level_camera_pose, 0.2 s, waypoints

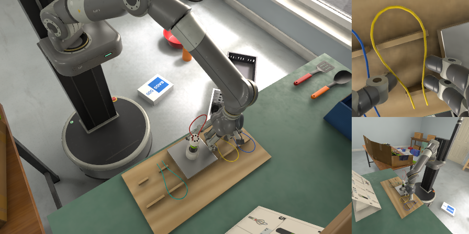R 192 803 443, -4 100 -1, -96 -4 -27, 36, tips 0 -31 175, 30 29 178, 0 29 178, -30 119 162. Base. Camera 841, 2 83 56, 100 -2 0
R548701361496600499404496473036t500500500i500500500m500500500r500500500 B500500500

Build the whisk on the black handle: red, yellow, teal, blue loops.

R548696362498600500404498473021t500508498i500495498m500495498r500492506
